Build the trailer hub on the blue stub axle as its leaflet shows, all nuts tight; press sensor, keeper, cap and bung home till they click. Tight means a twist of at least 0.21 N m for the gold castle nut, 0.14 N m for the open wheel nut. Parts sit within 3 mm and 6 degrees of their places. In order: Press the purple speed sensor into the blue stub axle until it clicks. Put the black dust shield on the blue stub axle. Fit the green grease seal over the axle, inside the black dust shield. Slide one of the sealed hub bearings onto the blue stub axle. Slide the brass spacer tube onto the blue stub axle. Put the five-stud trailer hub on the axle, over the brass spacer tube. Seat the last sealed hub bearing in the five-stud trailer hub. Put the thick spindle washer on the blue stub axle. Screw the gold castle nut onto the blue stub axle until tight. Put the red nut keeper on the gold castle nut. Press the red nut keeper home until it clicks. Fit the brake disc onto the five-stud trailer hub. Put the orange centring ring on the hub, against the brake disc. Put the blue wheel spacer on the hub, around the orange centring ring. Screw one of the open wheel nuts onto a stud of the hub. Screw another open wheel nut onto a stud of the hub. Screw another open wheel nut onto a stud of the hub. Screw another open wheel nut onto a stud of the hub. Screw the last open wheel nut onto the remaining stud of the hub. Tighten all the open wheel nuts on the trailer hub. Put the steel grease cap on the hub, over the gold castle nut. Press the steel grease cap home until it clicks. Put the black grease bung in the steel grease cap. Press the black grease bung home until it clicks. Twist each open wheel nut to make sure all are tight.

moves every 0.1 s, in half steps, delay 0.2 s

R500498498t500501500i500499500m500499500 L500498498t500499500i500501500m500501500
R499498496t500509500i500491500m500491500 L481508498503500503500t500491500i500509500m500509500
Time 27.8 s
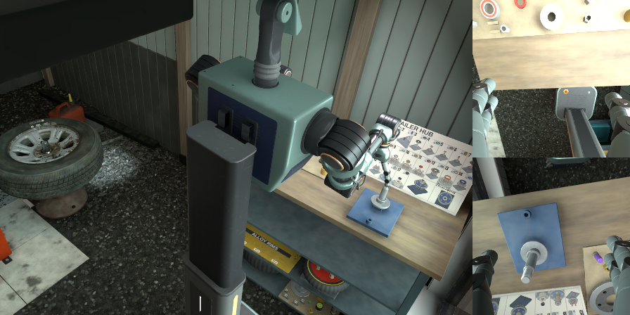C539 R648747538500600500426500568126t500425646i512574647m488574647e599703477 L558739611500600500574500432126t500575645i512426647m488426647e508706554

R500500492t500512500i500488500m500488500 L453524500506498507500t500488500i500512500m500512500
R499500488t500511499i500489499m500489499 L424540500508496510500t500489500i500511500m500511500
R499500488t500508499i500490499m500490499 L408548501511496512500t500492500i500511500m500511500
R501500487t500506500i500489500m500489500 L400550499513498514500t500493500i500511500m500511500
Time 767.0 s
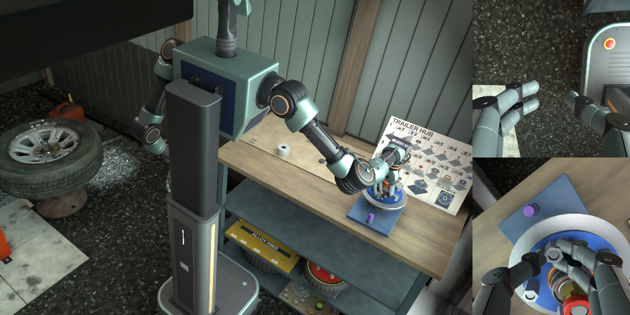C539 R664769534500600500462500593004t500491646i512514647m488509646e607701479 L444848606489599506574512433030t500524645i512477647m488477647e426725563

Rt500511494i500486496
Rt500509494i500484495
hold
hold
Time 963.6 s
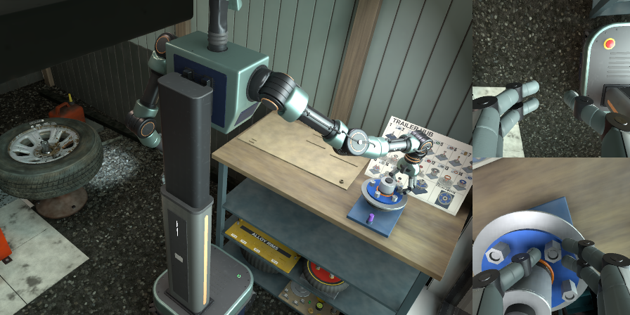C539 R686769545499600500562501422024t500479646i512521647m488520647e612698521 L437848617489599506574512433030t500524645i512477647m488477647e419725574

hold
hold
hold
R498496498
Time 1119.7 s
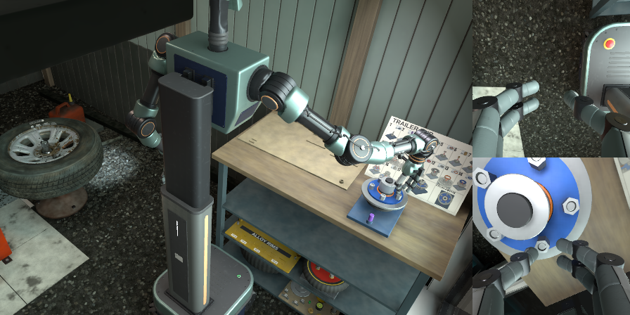C539 R686761535501600500590499543021t500476648i512514647m488514647e611697507 L437848617489599506574512433030t500524645i512477647m488477647e419725574

hold
hold
hold
hold
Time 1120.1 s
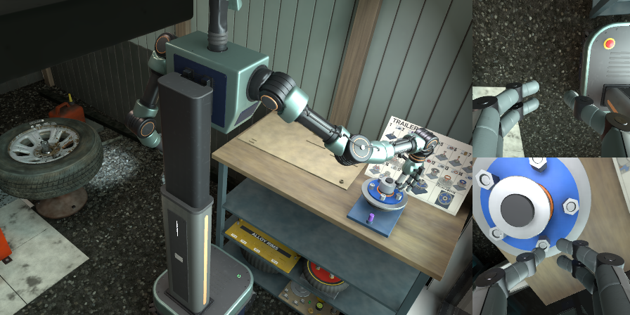C539 R686760535501600500590499543013t500484646i512514647m488514647e611696507 L437848617489599506574512433030t500524645i512477647m488477647e419725574

hold
R496498499
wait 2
R501498506500480500500t500499500i500501500m500501500
R505500513500458500500t500494500i500506500m500506500
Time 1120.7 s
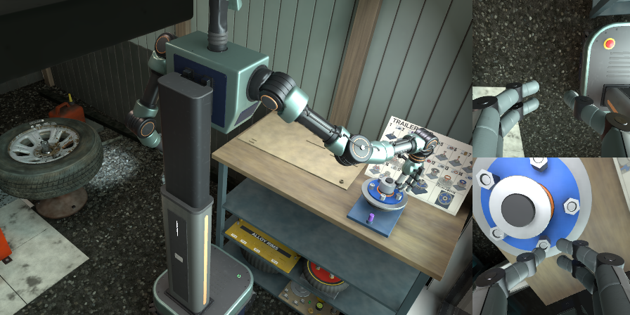C539 R685760535501600500590499543013t500484646i512514647m488514647e611696507 L437848617489599506574512433030t500524645i512477647m488477647e419725574

R507502523500442500500
R507502525500436500500i500505500m500505500
R506502525500432500500
R505500523500430500500
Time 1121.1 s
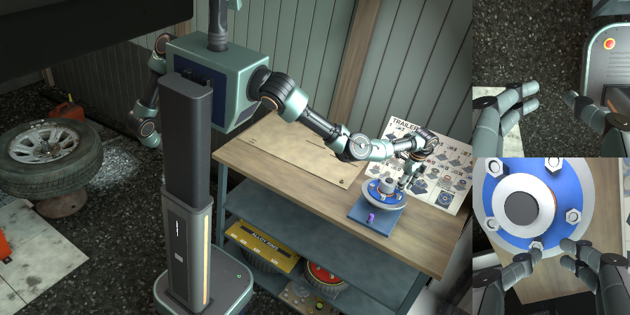C539 R687761539500600500572499569022t500479646i512519647m488519647e612696511 L437848617489599506574512433030t500524645i512477647m488477647e419725574

R499500525500430500500
R495500526500430500500
R491500526500430500500
R491498524500432500500
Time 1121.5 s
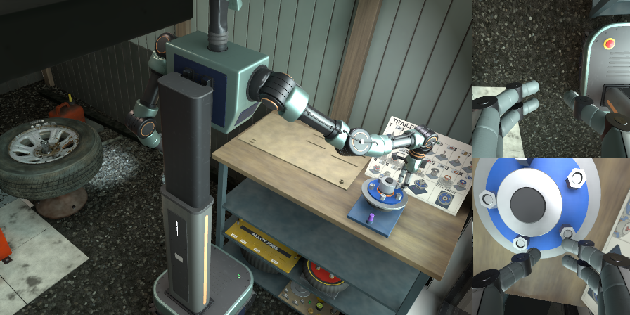C539 R688762544500600501529500596025t500478646i512520647m488520647e613696518 L437848617489599506574512433030t500524645i512477647m488477647e419725574

R493498522500440498500
R493498516500456498500
R493498508500474500500
hold
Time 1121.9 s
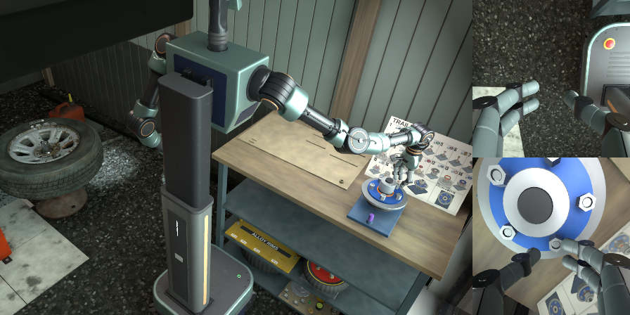C539 R687762549500600500484500599025t500478646i512520647m488520647e613697522 L437848617489599506574512433030t500524645i512477647m488477647e419725574

hold
R498514500500498500500
R500528502
R498534502
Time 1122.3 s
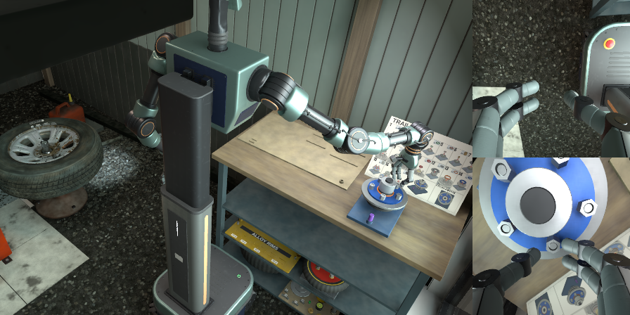C539 R687762550500600500477500597025t500478646i512520647m488520647e612697522 L437848617489599506574512433030t500524645i512477647m488477647e419725574

R498526500
R498514498
R498502498
hold
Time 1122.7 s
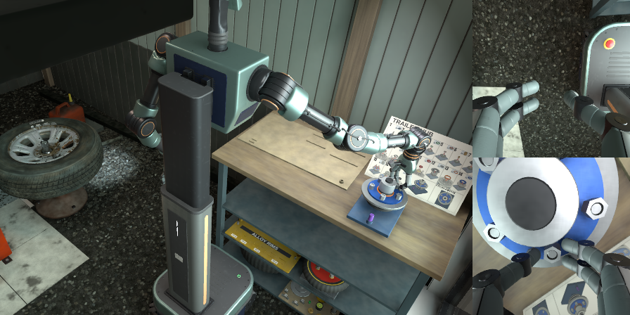C539 R687769550499600500476500597025t500478646i512520647m488520647e613697526 L437848617489599506574512433030t500524645i512477647m488477647e419725574

hold
Rt500506500i500495500m500494500
hold
Rt500506500i500495500m500494500
Rt500506500i500494500m500494500
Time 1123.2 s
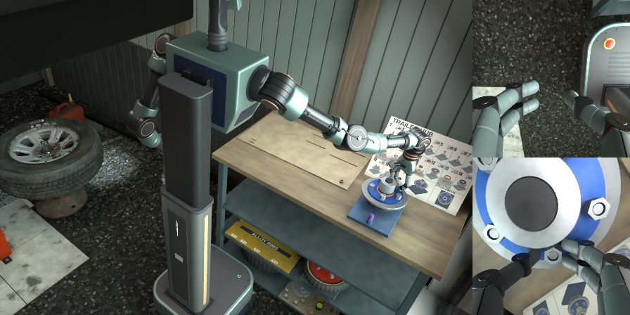C539 R687769550499600500476500597023t500480646i512520647m488519647e613697526 L437848617489599506574512433030t500524645i512477647m488477647e419725574

Rt500507497i500495498m500495498
Rt500517492i500487495m500487495
Rt500517492i500487495m500487495
Ri500486495
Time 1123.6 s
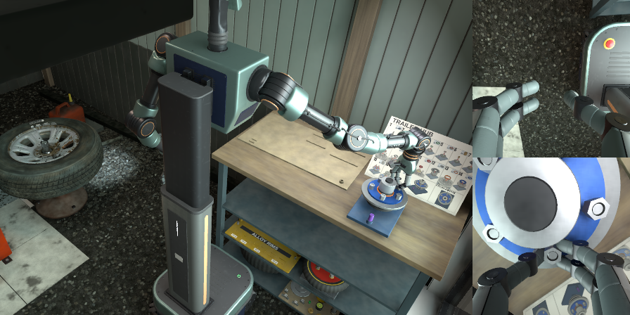C539 R687769550499600500476500597009t500487646i512514647m488512647e613697526 L437848617489599506574512433030t500524645i512477647m488477647e419725574

Rt500518491i500484493m500488495
Rt500521489i500482492m500486493
Rt500520490i500483492m500487494
Rt500519491i500484493m500488495
Rt500520490i500483492
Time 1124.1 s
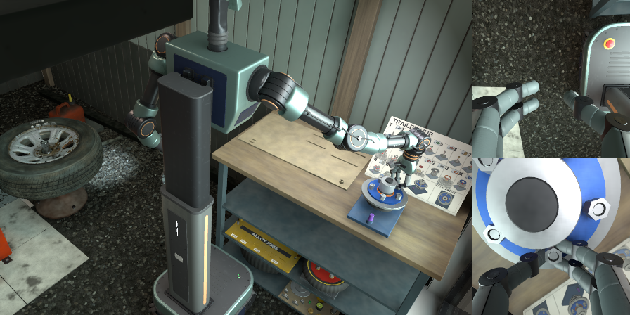C539 R687769550499600500476500597006t500489645i512513646m488509646e613697526 L437848617489599506574512433030t500524645i512477647m488477647e419725574

Rt500522489i500481492m500486494
R498498500500506498500t500522488i500480491m500485493
R498498498500516498500t500521488
R498498498500524500500t500520489i500482492m500486493
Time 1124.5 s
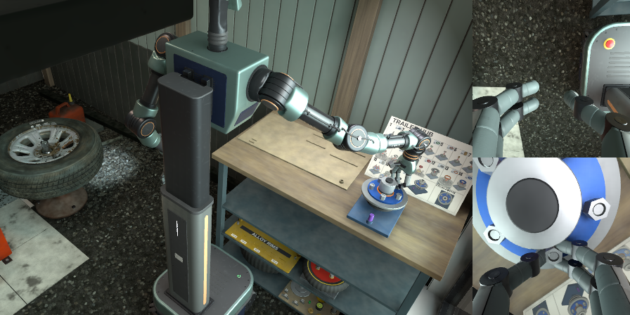C539 R687769550499600500476500597004t500490645i512513646m488509646e613697526 L437848617489599506574512433030t500524645i512477647m488477647e419725574

R498498500500526500500t500519490i500483492
R498498500498524500500t500518491i500484493m500487494
R498498500498524498500
R496498501500524498500
